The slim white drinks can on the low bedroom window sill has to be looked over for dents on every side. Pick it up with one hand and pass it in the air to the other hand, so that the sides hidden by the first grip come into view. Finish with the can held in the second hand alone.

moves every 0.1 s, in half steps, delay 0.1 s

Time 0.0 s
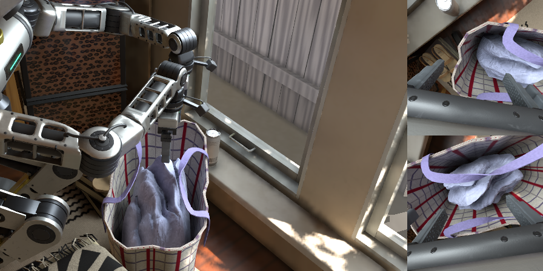C538 R500723521500600500496500400110e466677457 L505723564500600501495501400110e454681614

hold
L511498509499504497500
L529494522500510493500
L548492540500516488500
L562492553498522485500
L565498559497526482500
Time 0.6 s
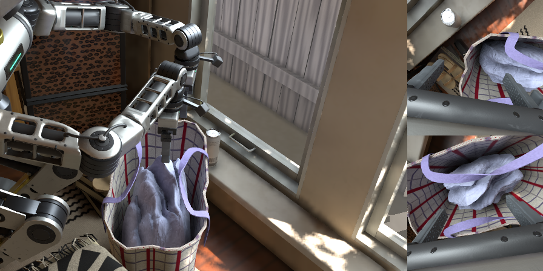C538 R500723521500600500496500400110e466677457 L512722570506600500486501401110e454680615

L559506561495528481493
L549516559495528481500
L540524558493528480489
L531534553493528480500
L522542553492528482495
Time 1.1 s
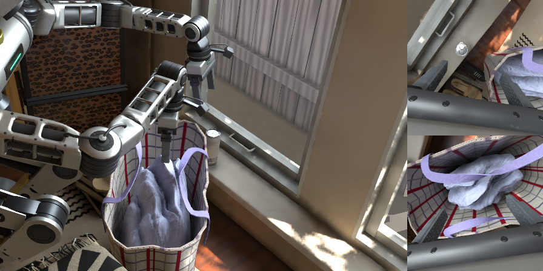C538 R500723521500600500496500400110e466677457 L526726586522597491462500408098e449680620

L512548547491528481500
L505556543490528482494
L497562536490528482500
L492570533489528484500
L489572526489526484500
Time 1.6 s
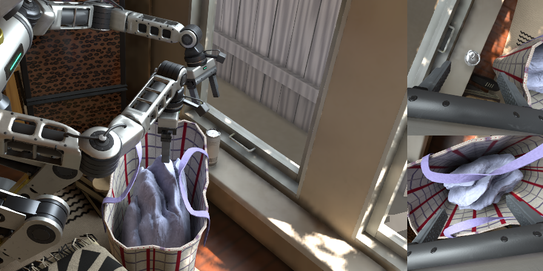C538 R500723521500600500496500400110e466677457 L527740597532591475439500421087e440685625

L490572517489522487500
L493562508492514490500e491522495
L499546497494506494497
L502526497498502496500
hold
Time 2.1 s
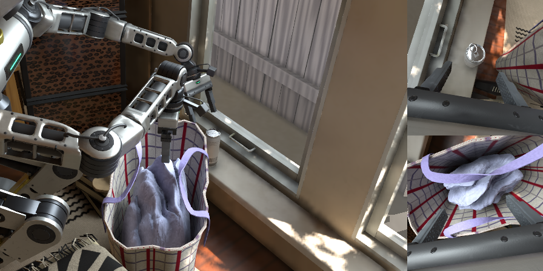C538 R500723521500600500496500400110e466677457 L526756599536586463429500430084e436691625

hold
hold
L500500500
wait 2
L510524492
L520550482
L527572474
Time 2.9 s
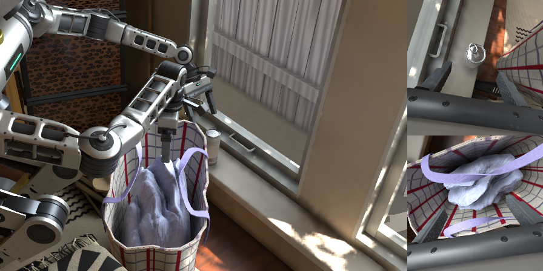C538 R500723521500600500496500400110e466677457 L527758599536586463428500430084e437693624

L530576473
L527568474
L522554478
L518536485
L511524490
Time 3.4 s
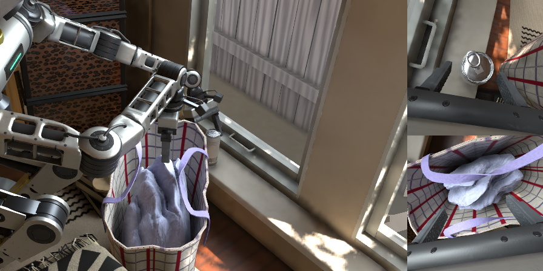C538 R500723521500600500496500400110e466677457 L534776592536586463428500430084e447701608

L505512496
hold
hold
L500500500500500500460
L500500500500500500460
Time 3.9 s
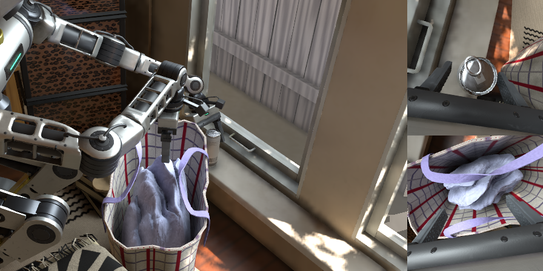C538 R500723521500600500496500400110e466677457 L535779591536585463428500430084e450702603

L500500500500500500460
L500500500500500500460
L500500500500500500490
L500500500500500500490
L500500500500500500490
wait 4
R508492502500496496500 L500488500
R515484506500490488500 L500472500
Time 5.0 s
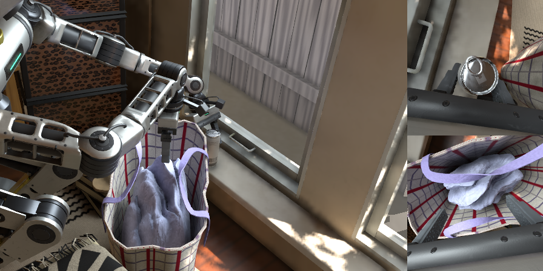C538 R500723521500600500496500400110e466677457 L535779591536585463428500430053e450702603

R520478509501482479500 L500452500
R521480508502478473500 L500438500
R521482508501476470500 L501428498e486470543
R523482509504476470500 L501422498e490466541
R522482510506476471500 L502420497e490466536
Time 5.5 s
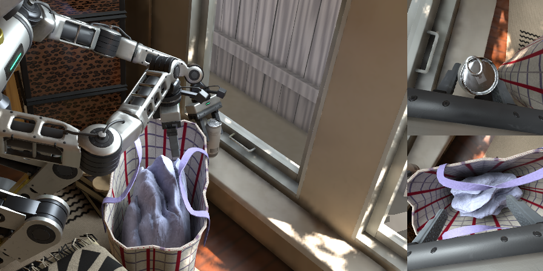C538 R505719523518598502512500401110e467674455 L535766591536586463428500430053e446698612

R520484509507476469497 L500420496e492470530
R519484511507476469500 L501420491e495470525
R517484510510478471500 L499420490e497470521
R517484510512478472500 L498422487e499472518
R517484510512476472496 L501422487e501472514
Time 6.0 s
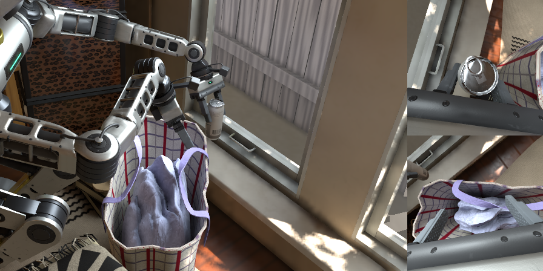C538 R510714526543589515533500406107e466673448 L535746589536586463428500430053e444689620

R518484513512476472500 L500422484498494499500e501472514
R516484512514476473500 L501422482498488499500
R516484512515476474500 L501424482500482500500
R516484512517476475496 L501424479500478500500
R515482514518478473500 L500424477500476500500
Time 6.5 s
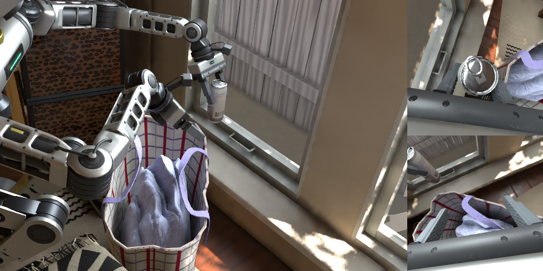C538 R514710529558573536553500415103e464676439 L535726585539586466434500425053e444682623

R512482514520478474500 L501426475498476499500
R512484514520476477500 L500428472497476501500
R513482513520476477496 L500430468499478502500
R513482513522476478500 L499432462500480500500
R513482513522476478500 L498436457500484500500
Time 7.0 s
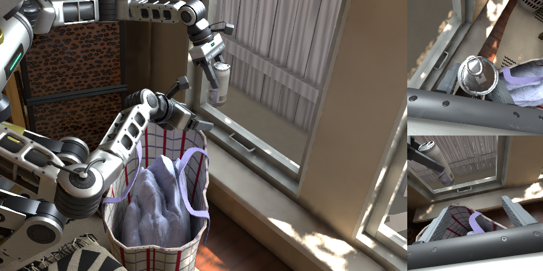C538 R518706532561551560570500428095e460681431 L535706578545586475453500412053e447676623

R514482511524476479500 L497440450
R512480514525476482495 L495446441e529476475
R512482514526476483500 L495456437
R512480514526478483500 L495464434
R512482512524480486500 L495476434
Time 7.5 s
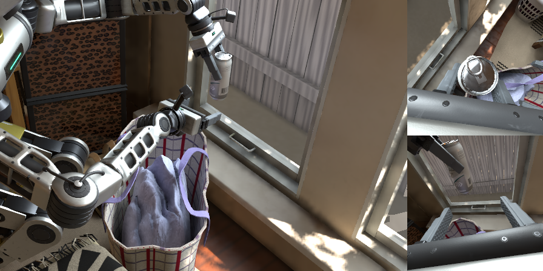C538 R522701536553526581584500446090e458682428 L534691564547585479459500409053e455671616

R510482511521482489500 L495482441
R509486508517486491500 L496490456
R508490507513490494500 L498494468
R502494504506494497500 L499498483
hold
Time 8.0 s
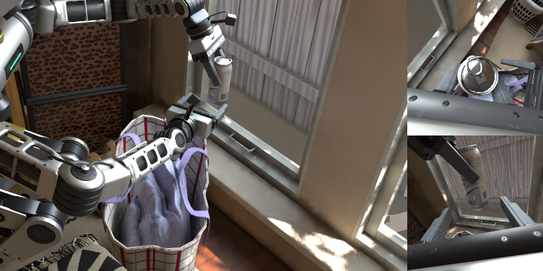C538 R524697539542506591591500458090e461677431 L533688550547586479459500409053e460669609

L500498500
hold
R503500506
R518504529
R530506555
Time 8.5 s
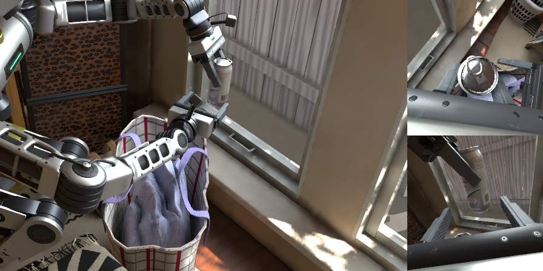C538 R525697540541505591591500459090e462677432 L533688550547586479459500409053e461669609

R535506567
R532504563
R524504549
R516502532
R509502517
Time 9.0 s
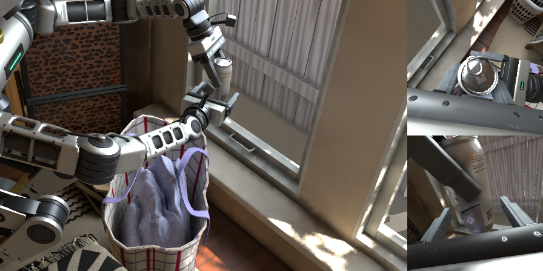C538 R533698555540505591591500460090e466675450 L533688550547586479459500409053e461669609

hold
R500500500
R498500499500500500460
R500500500500500500460
R500500500500500500460
